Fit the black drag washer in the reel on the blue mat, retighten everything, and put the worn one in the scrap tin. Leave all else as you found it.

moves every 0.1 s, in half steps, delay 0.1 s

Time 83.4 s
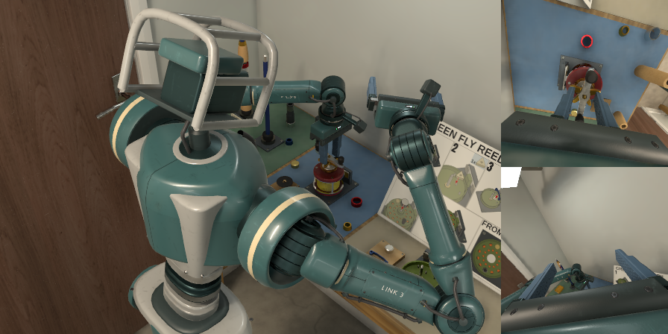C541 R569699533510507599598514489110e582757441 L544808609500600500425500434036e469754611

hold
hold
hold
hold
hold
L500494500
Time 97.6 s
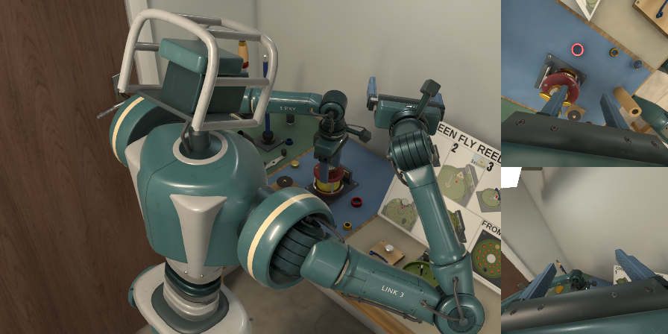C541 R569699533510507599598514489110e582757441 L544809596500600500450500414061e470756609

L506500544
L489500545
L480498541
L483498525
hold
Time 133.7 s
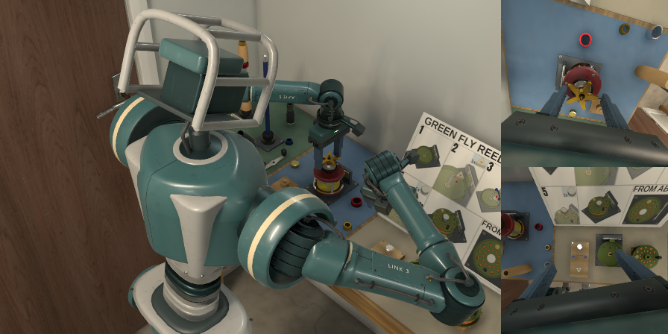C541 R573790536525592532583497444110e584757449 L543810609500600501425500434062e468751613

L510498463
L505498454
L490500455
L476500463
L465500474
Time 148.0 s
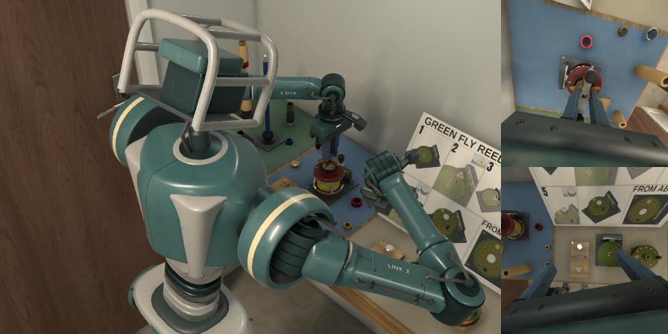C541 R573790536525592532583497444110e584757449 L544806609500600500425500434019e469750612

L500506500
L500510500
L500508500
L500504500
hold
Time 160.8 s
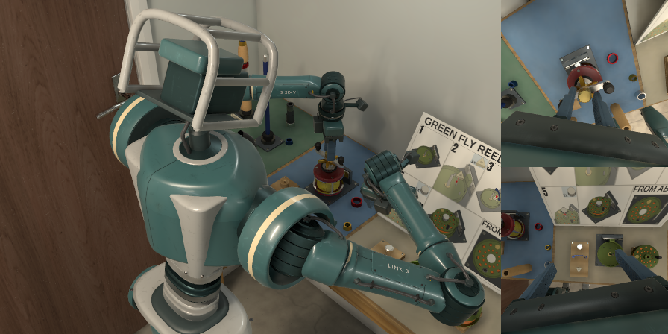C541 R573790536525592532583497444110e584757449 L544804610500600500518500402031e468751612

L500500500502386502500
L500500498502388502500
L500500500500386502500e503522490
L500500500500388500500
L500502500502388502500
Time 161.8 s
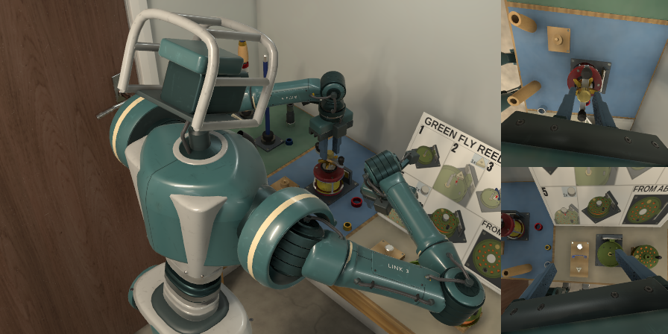C541 R573790536525592532583497444110e584757449 L544804610500600500577500563031e469759608

hold
hold
L500500500500500500469
hold
hold
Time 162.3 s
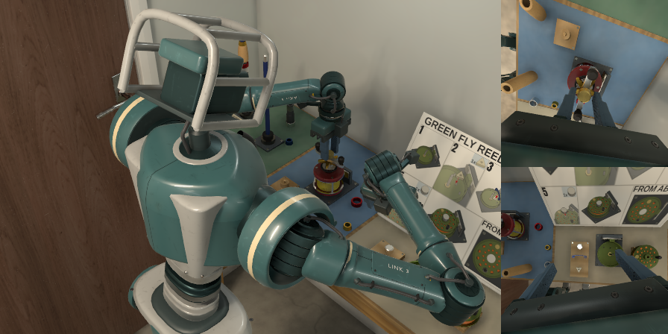C541 R573790536525592532583497444110e584757449 L544805610500600500570500572026e469760608

hold
L500500500500508500500
L500500500500548500500
L500500500498590500500
L500500500498608498500
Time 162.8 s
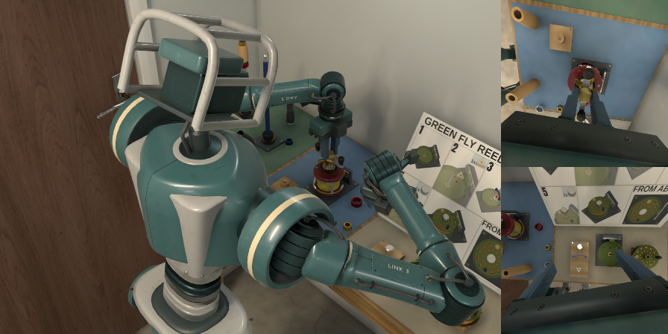C541 R573790536525592532583497444110e584757449 L544805610500600500585500553022e469759609

L500500500498612498500
L500500500500612498500
L500500500500612498500
L500500500498614498500
L500500500498614500500
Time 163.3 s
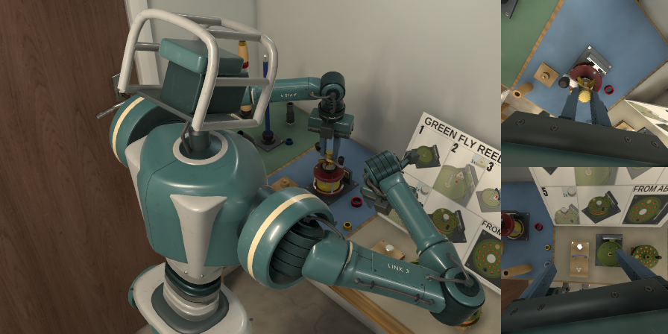C541 R573790536525592532583497444110e584757449 L544805610500600500589500454022e468755611

L500500500498612498500
L500498500498612498500
L500498500498612498500
L500498500498614498500
L500498500498614500500
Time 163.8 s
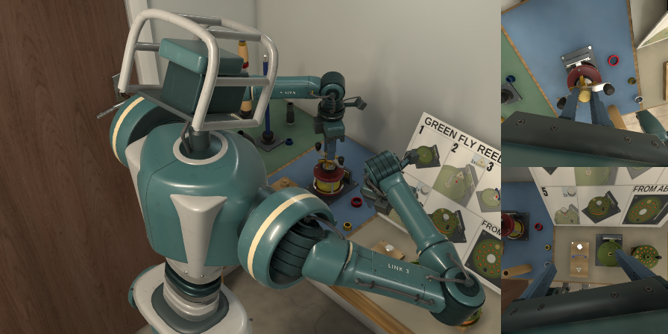C541 R573790536525592532583497444110e584757449 L544805610500600500505500400022e468751612

L500498500498614500500
L500498500498614500500
L500498500498612498500
L500498500498612498500
L500498500498612500500
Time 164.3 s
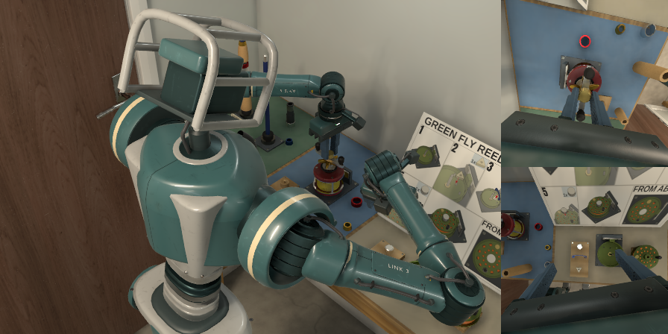C541 R573790536525592532583497444110e584757449 L544805610500600500416500446022e468748613

L500498500500612500500
L500498500500614500500
L500498500498614500500
L500498500498612498500
L500498500498612498500
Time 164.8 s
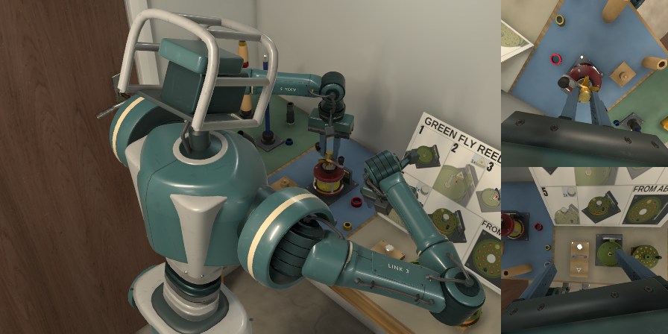C541 R573790536525592532583497444110e584757449 L544805610500600500411500546022e469746614

L500498500500604498500
L500498500500568500500
hold
L500498500500504500500
hold
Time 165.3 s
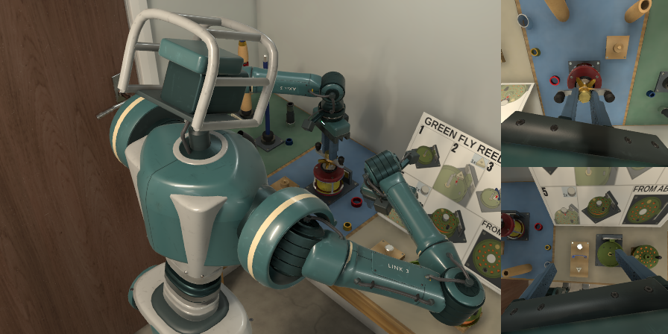C541 R573790536525592532583497444110e584757449 L544805610500600500454500589022e469744614

L500498500500500500510
L500498500500500500509
L500500500
hold
L500502500500492500500
L500500500500454500500
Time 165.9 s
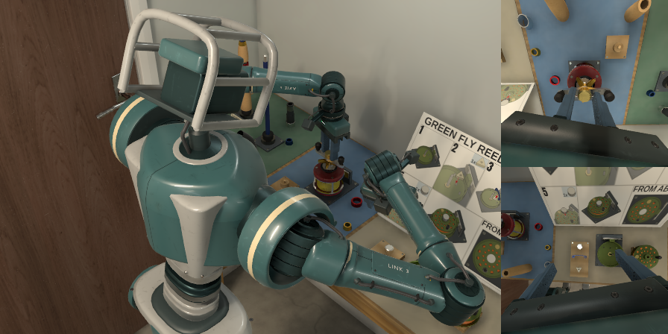C541 R573790536525592532583497444110e584757449 L544805610500600500454500589031e469744614

L500500500500412500500
L500500500500392502500
L500500500500386502500
L500500500502386500500
L498500500502386500500
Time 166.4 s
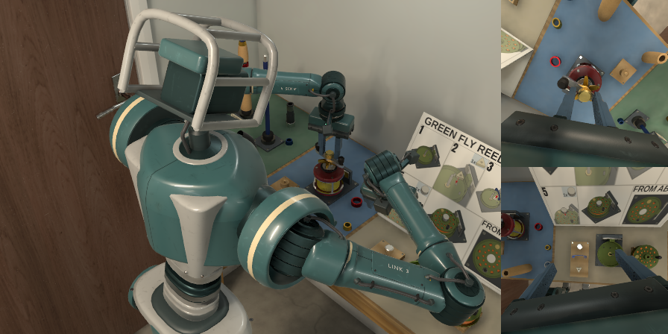C541 R573790536525592532583497444110e584757449 L544804610500600499406500534031e469746614

L500500500502388500500
L500502500500386502500
L500502500500386502500
L500500500502386500500e498516496
L500498500502388500500
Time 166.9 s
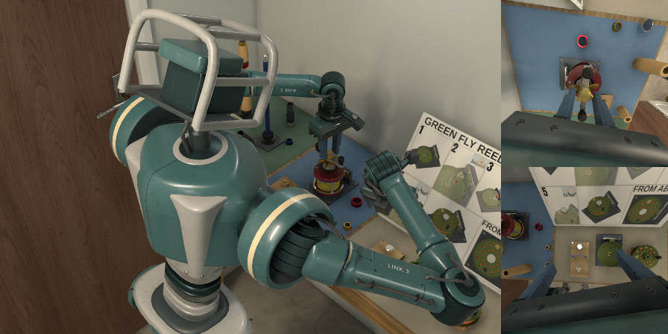C541 R573790536525592532583497444110e584757449 L544805610500600500424500435031e469748613

L500500500500388500500
R500500500 L500500500500388500500
L500502500502386502500
L500500500502386502500
L500500500502388502500
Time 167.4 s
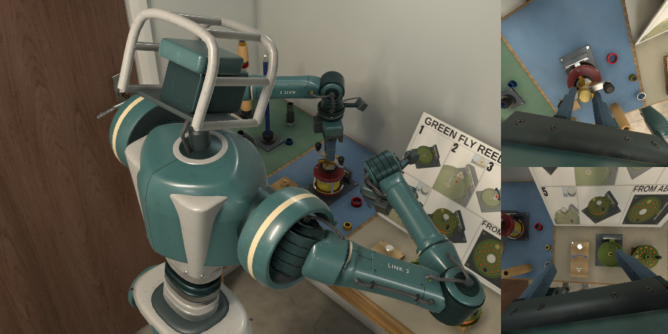C541 R573790536525592532583497444110e584757449 L544805610500600500519500402031e468751612

L500500500500386500500
L500500498500388500500
L500500500502388502500
L500500500502388502500
L500500500500386502500
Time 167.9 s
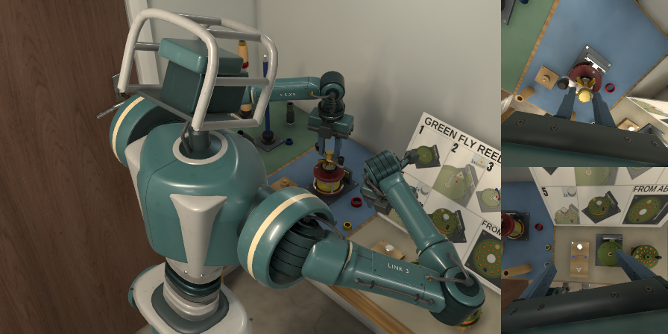C541 R573790536525592532583497444110e584757449 L544805610500600500594500466031e468754611

L500500500500386500500
L500500500502388500500e503522490
L500500500502396502500
L500500500500434502500
L500500500500476500500
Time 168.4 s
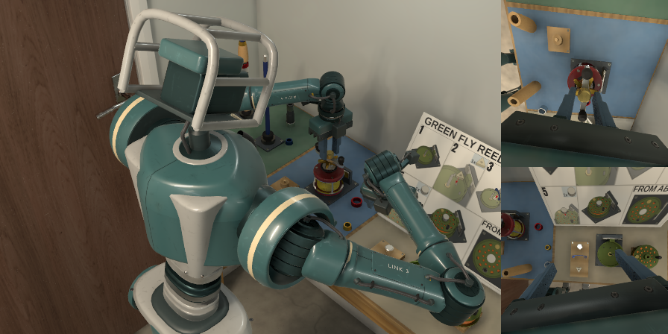C541 R573790536525592532583497444110e584757449 L544805610500600500578500563031e469759609

hold
L500500500500500500500
L500500500500500500469
hold
hold
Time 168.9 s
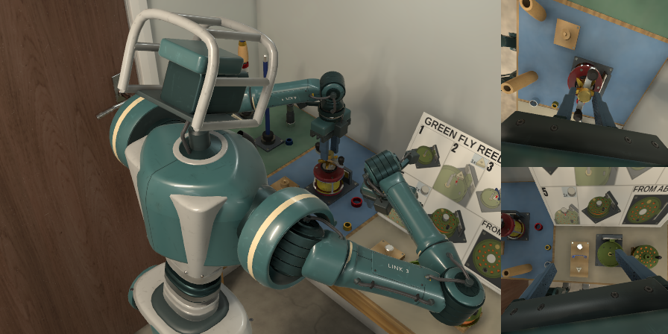C541 R573790536525592532583497444110e584757449 L544805610500600500570500571027e469760608

hold
L500500500500508500500
L500500500500546500500
L500502500500588500500
L500502500498608500500
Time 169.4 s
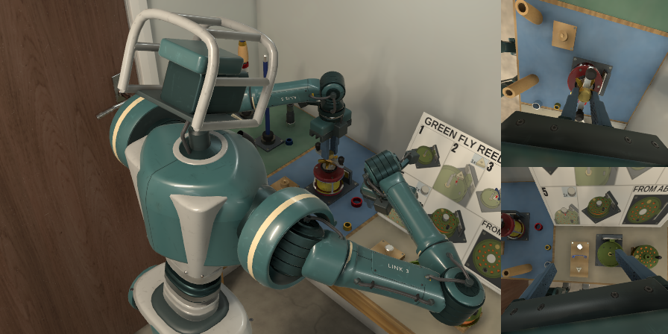C541 R573790536525592532583497444110e584757449 L544805610500600500580500561022e469759609

L500502500498614500500
L500502500498612498500
L500502500498612498500
L500502500500612498500
L500500500500612498500
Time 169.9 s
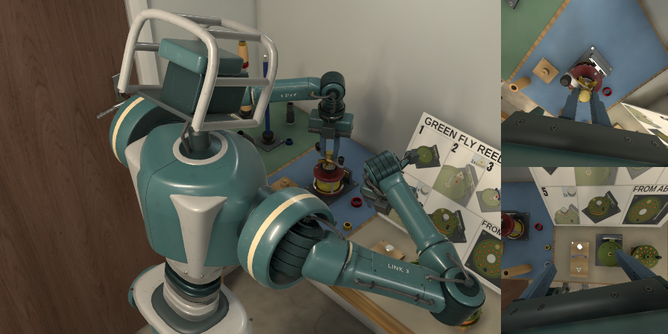C541 R573790536525592532583497444110e584757449 L544805610500600500593500463022e468755611

L500500500498612498500
L500500500498614500500
L500500500498612500500
L500500500498614498500
L500500500498614498500
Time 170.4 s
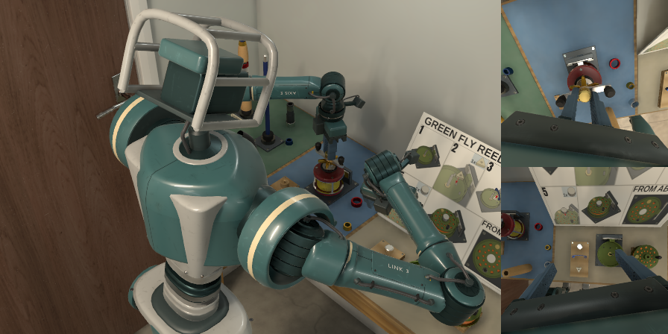C541 R573790536525592532583497444110e584757449 L544805610500600501515501401022e468751612

L500500500498612500500
L500500500498612500500
L500500500498612500500
L500500500498612500500
L500500500498614500500
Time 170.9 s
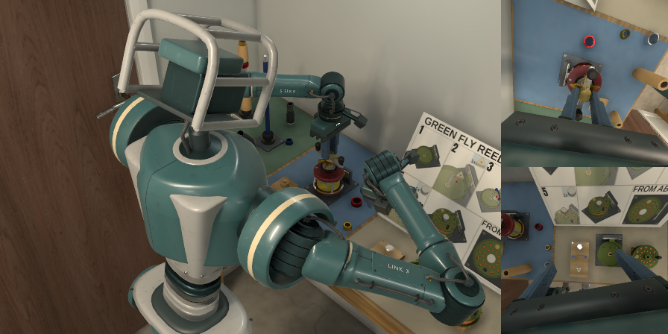C541 R573790536525592532583497444110e584757449 L544805610500600501422501437022e468748613

L500500500498614500500
L500500500498614500500
L500500500498612500500
L500500500498612500500
L500500500500614498500
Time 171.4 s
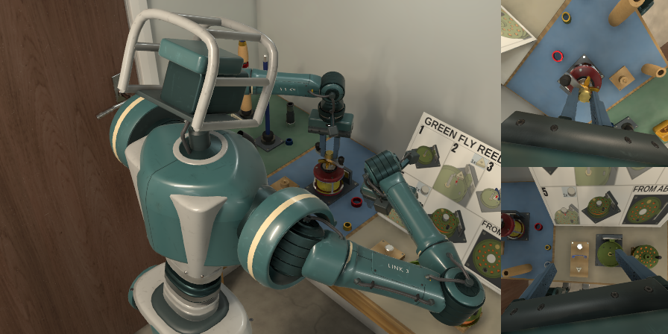C541 R573790536525592532583497444110e584757449 L544805610500600500407500536022e469746614

L500500500500606498500
L500500500498568500500
hold
L500500500500504500500
hold
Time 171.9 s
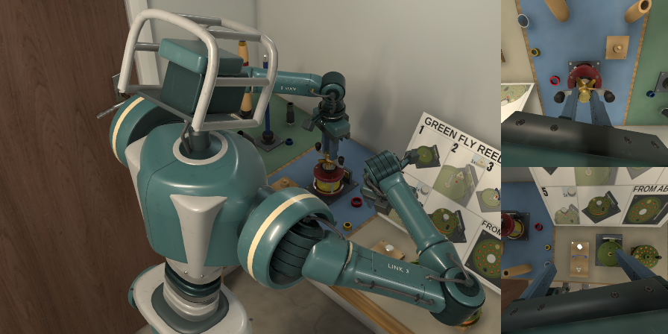C541 R573790536525592532583497444110e584757449 L544805610500600500454500589022e469744614

L500500500500500500510
L500500500500500500509
hold
hold
L500500500500492500500
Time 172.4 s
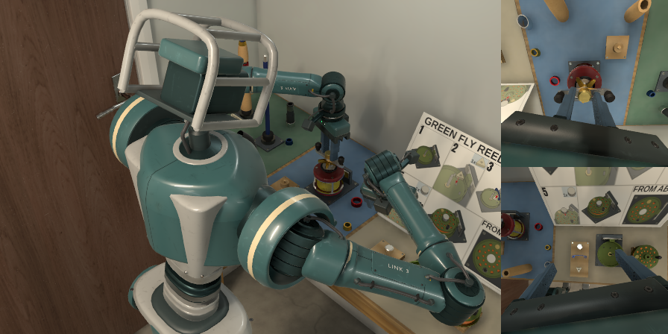C541 R573790536525592532583497444110e584757449 L544805610500600500454500589031e469744614

L500500500500452500500
L500500500500410500500
L500500500502392500500
L500500500502388500500
L500500500500388500500
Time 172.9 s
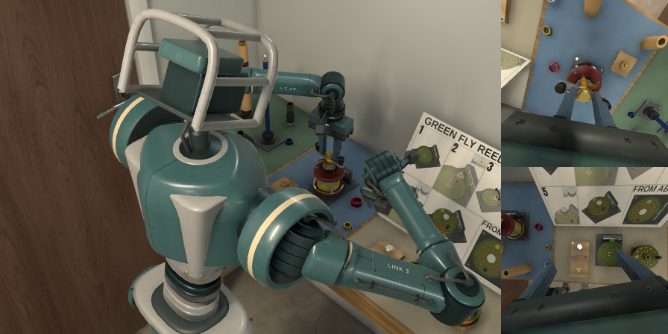C541 R573790536525592532583497444110e584757449 L544805610500600500415500552031e469745614

L500500500500388502500
L500500500500388502500
L500502500502388500500
L500502502502386500500
L500500500502386500500
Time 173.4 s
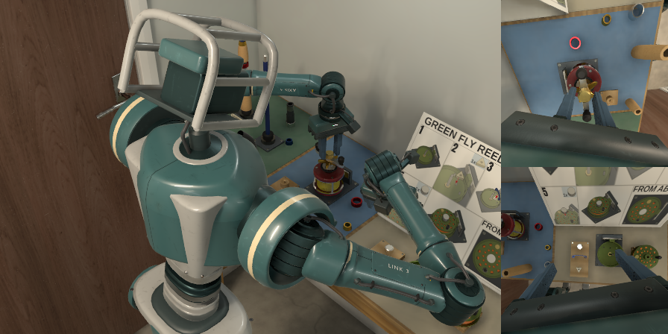C541 R573790536525592532583497444110e584757449 L544805610500600500412500452031e468747613

L500500500500386502500e500518494
L500500500500388502500
L500500500502386502500
L500500500502388500500
L500500498502386500500
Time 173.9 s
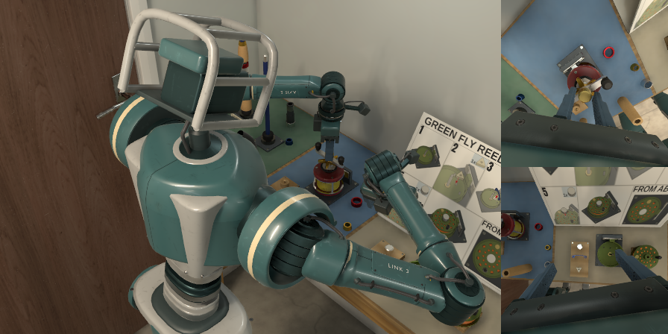C541 R573790536525592532583497444110e584757449 L544805610500600500487500401031e469751612

L500500500502388500500
L500500500500388500500
L500502500500388502500
L500500500500386502500
L500500498502386502500
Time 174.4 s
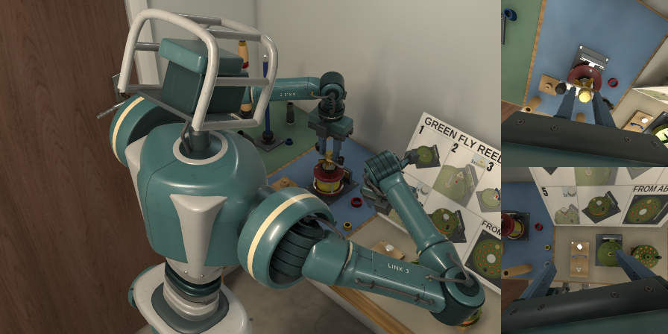C541 R573790536525592532583497444110e584757449 L544805610500600500585500447031e468754611

L500500500502386502500
L500500500502388500500
L500500500502388500500
L500500500500396502500
L500500500500434502500
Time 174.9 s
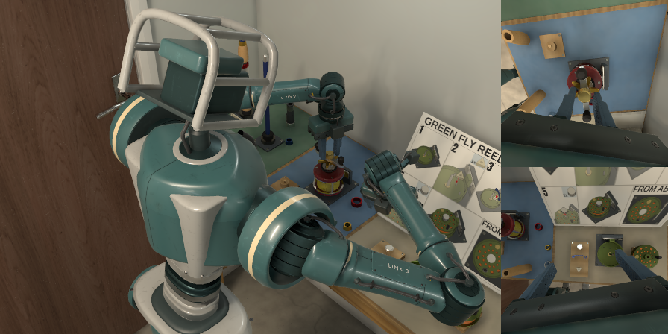C541 R573790536525592532583497444110e584757449 L544805610500600500588500547031e468758609

L500502500500476500500
L500500500
hold
L500500500500500500469
L500500500
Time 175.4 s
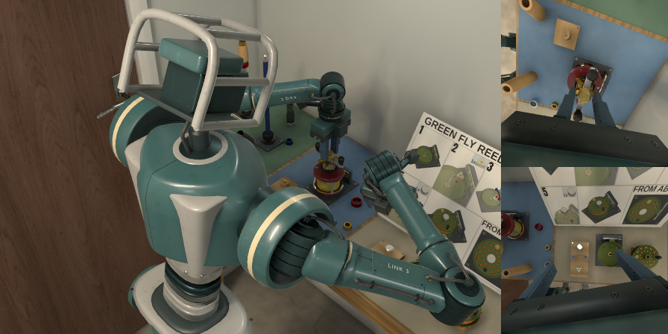C541 R573790536525592532583497444110e584757449 L544805610500600500570500571031e469759609

hold
hold
L500500500500508500500
L500498500500548500500
L500498500500588498500
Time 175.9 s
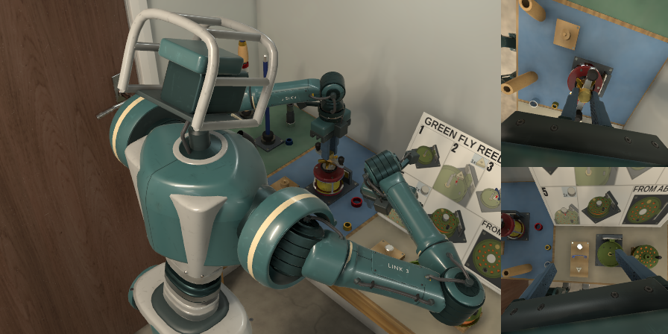C541 R573790536525592532583497444110e584757449 L544805610500600500570500571022e469759609

L500498500498608498500
L500498500498614500500
L500498500500612500500
L500498500500614498500
L500498500498614498500
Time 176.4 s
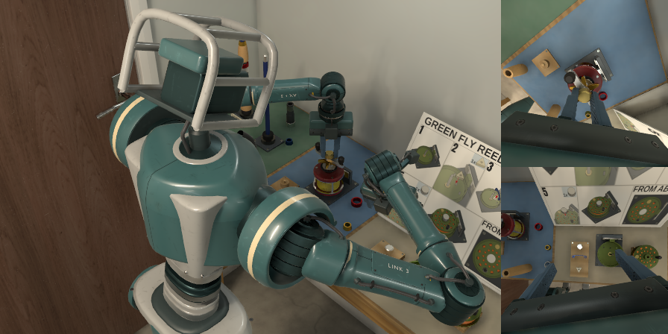C541 R573790536525592532583497444110e584757449 L544805610500600500599500484022e469755611

L500498500498612498500
L500498500498612498500
L500498500498614498500
L500498500498614498500
L500498500498614498500
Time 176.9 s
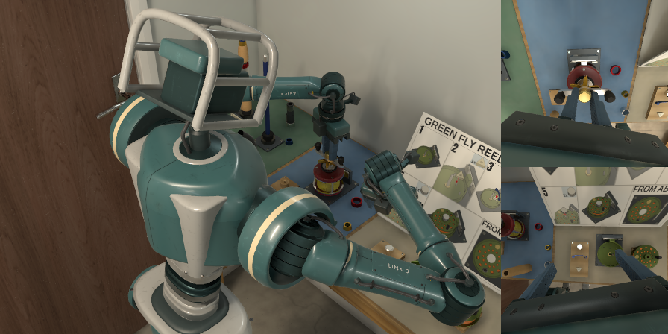C541 R573790536525592532583497444110e584757449 L544805610500600500536500407022e468751612

L500498500498614498500
L500498500498612500500
L500498500498612500500
L500498500498612498500
L500498500498612498500
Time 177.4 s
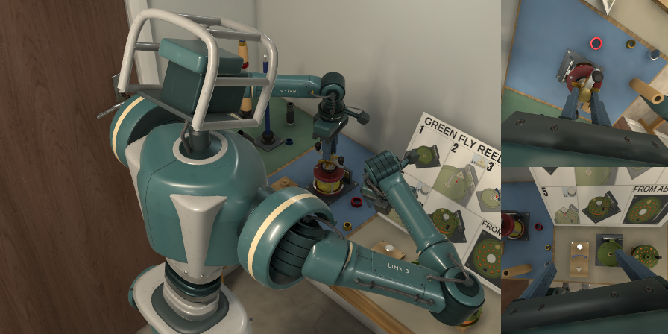C541 R573790536525592532583497444110e584757449 L544805610500600500436500423022e469748613

L500498500500614500500
L500498500500614500500
L500498500500612498500
L500498500498614498500
L500498500498612500500
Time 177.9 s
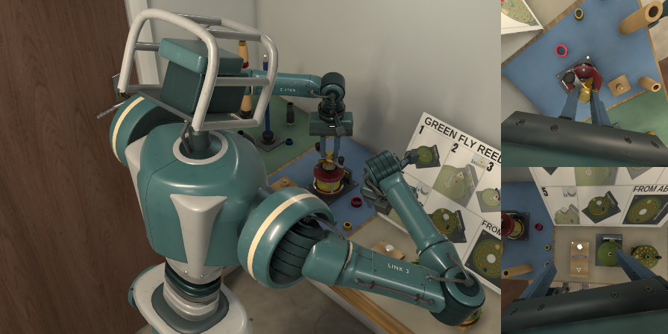C541 R573790536525592532583497444110e584757449 L544805609500600500401500517022e468746614

L500498500500612500500
L500498500500606498500
L500498500498566498500
L500498500498524500500
hold
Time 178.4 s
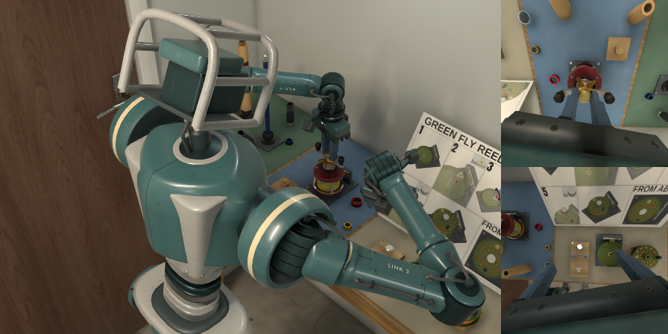C541 R573790536525592532583497444110e584757449 L543805609500600500452500588022e469744614

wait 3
L500496500
hold
hold
L500496500500500500510
L500496500500500500509
hold
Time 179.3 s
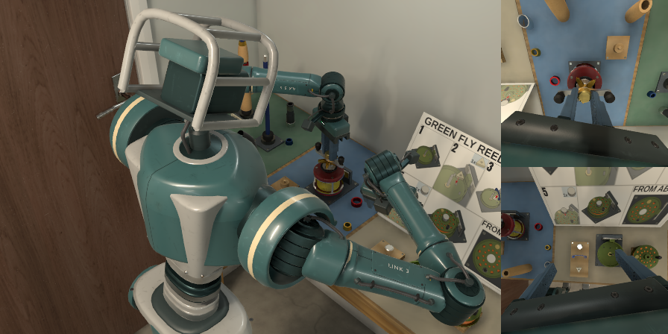C541 R573790536525592532583497444110e584757449 L544805610500600500453501588028e469744614

hold
L500502500502476500500
L500500500502430500500
L500500500500400502500
L500502500500390502500
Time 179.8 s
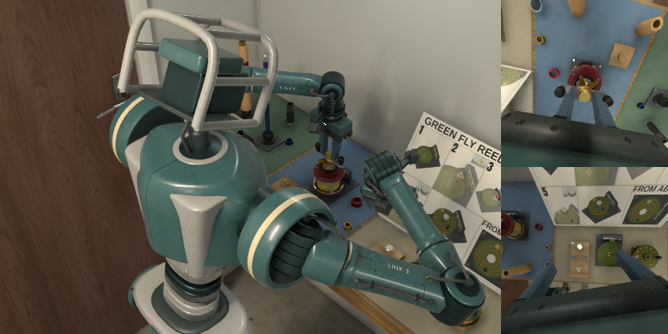C541 R573790536525592532583497444110e584757449 L544804610500600500427500568031e469744614

L500502500500388500500
L500500500502388500500
L498500500502386502500
L500500498500388500500e500518496
L500500500500388500500
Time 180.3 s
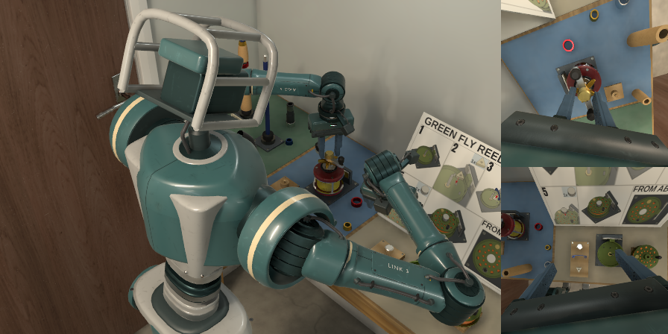C541 R573790536525592532583497444110e584757449 L544805610500600500404500471031e469746613

L500500500502388502500
L500500500502386502500
L500500500502388500500
L500500500502386500500
L500500500500386500500
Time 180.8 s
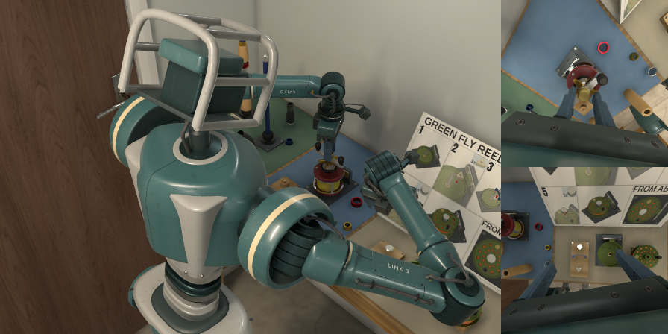C541 R573790536525592532583497444110e584757449 L544804610500600500476500403031e468750613

L500502500500388500500
L500500500502388502500
L500500500502388502500
L500500500500386500500
L500500500500388500500
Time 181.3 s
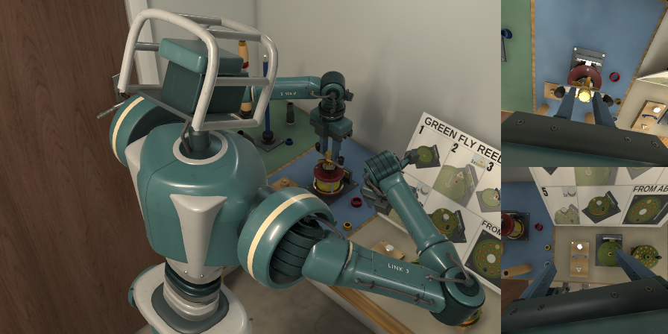C541 R573790536525592532583497444110e584757449 L544805610500600500572500431031e468753612

L500500500502388502500
L500500498502386502500
L500500500500388502500
L500500500500386500500
L500502500502388502500
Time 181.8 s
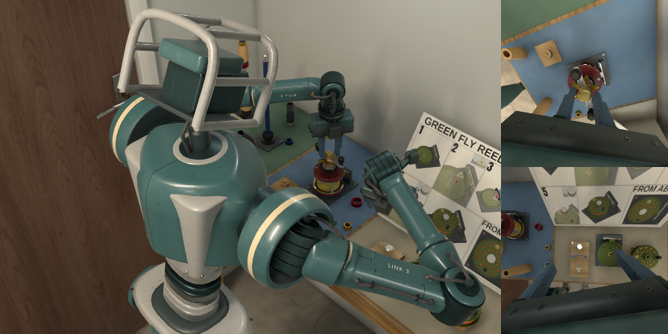C541 R573790536525592532583497444110e584757449 L544804610500600500596500528031e469756610

L500500500502386502500
L500500500502386500500
L500500500500412500500
L500500500500458500500
hold
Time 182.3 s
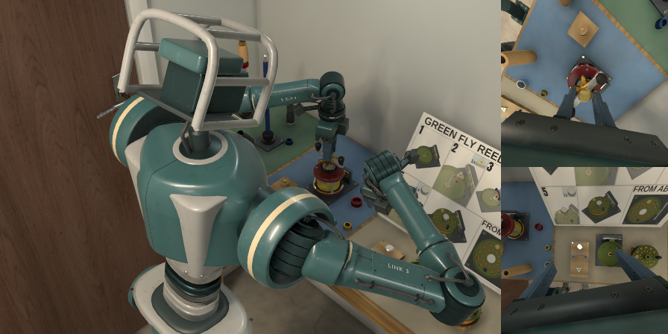C541 R573790536525592532583497444110e584757449 L544804610500600500536500593031e469760608

L500500500500500500500
L500500500
L500500500500500500469
hold
hold
hold
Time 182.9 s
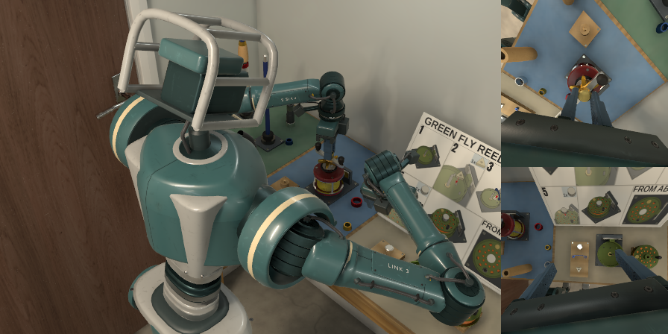C541 R573790536525592532583497444110e584757449 L544805610500600500535500594023e469760608

L500500500500524500500
L500502500500566500500
L500504500498598500500
L500504500498608500500
L500504500498608500500
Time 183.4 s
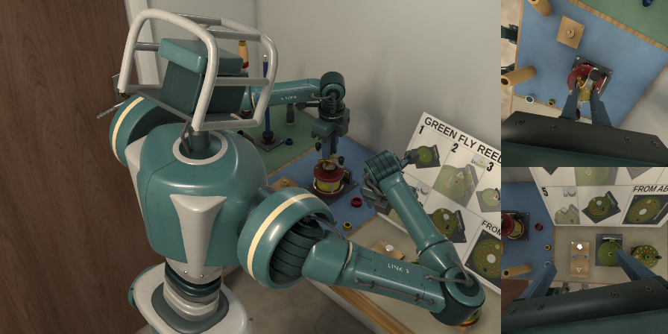C541 R573790536525592532583497444110e584757449 L544805610500600500571500571022e469758609

L500504500498608500500
L500504500498608500500
L500504500500608498500
L500504500500610498500
L500504500498608498500
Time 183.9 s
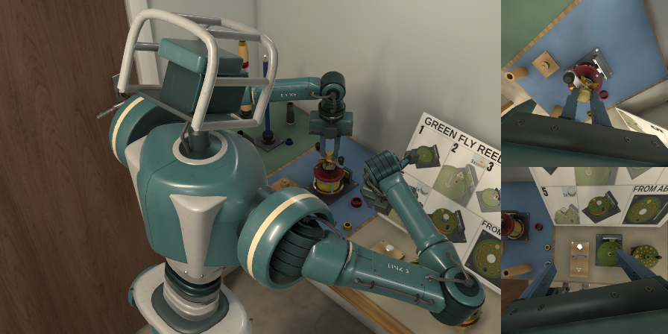C541 R573790536525592532583497444110e584757449 L544805610500600500598500479022e469754611

L500504500498608500500
L500504500498610500500
L500502500498608498500
L500502500498608498500
L500502500498608498500
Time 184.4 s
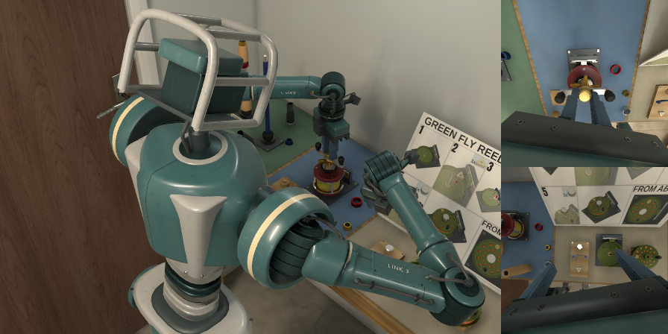C541 R573790536525592532583497444110e584757449 L544805610500600500535500406022e468751612

L500502500498608500500
L500502500498608500500
L500502500498610500500
L500502500498608500500
L500502500498608500500
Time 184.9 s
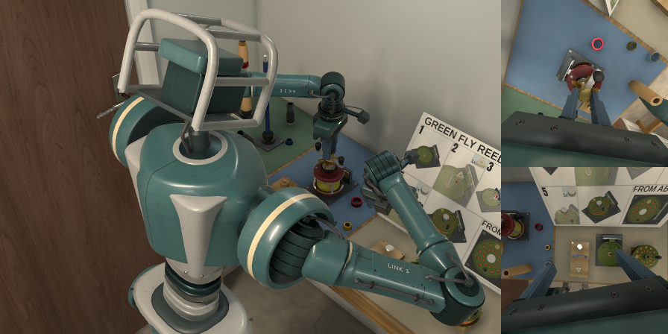C541 R573790536525592532583497444110e584757449 L544805610500600500440500420022e468748613

L500502500498608500500
L500502500498608500500
L500502500498610500500
L500502500498608500500
L500502500498608500500
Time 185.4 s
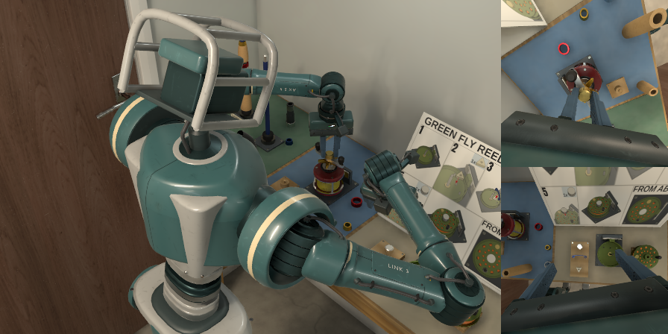C541 R573790536525592532583497444110e584757449 L544805610500600500400500508022e469746614

L500502500498610498500
L500502500498608498500
L500502500500610500500
L500502502500586500500
L500502502500544500500
